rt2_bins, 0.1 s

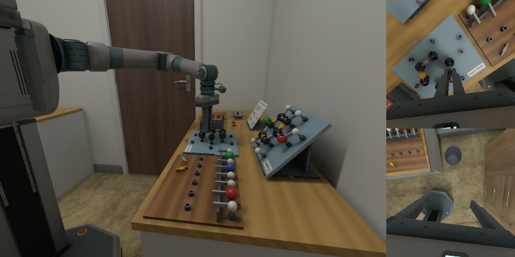R 453 -172 288, 0 0 -100, 0 -100 0, 128. L 538 510 71, -1 0 -100, -26 -97 1, 11. Base. Camera 834 -285 337, -40 87 -29, 91 42 -2

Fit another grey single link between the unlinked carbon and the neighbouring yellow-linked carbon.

0 128 128 128 128 128 128 0 128 128 126 128 128 128 239 128 128 128
